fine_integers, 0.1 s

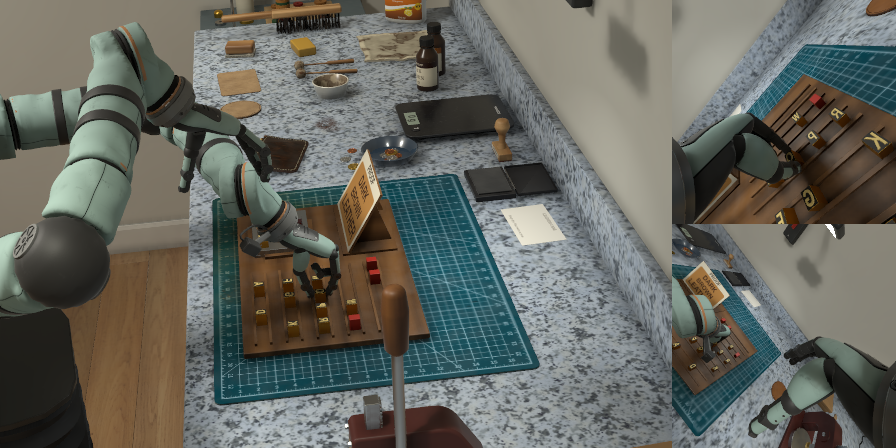R 419 -207 326, 0 0 -100, 100 0 0, 81, tips 13 -10 103, 18 89 104, 3 90 105. L 561 -59 37, -1 0 -100, -99 15 1, 6, tips 13 -27 105, 13 -53 105, 6 -37 62. Base. Camera 260 -1457 952, 20 85 -49, 96 -27 -6
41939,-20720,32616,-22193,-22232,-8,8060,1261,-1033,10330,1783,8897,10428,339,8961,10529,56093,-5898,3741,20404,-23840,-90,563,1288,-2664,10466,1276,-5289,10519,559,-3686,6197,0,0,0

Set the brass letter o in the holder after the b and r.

41900,-20706,32622,-22193,-22234,-15,8060,1258,-1031,10331,1785,8896,10429,337,8960,10529,56093,-5927,3874,20404,-23843,-92,0,1388,-4064,9966,1476,-4089,10119,559,-3686,5897,1,3,1
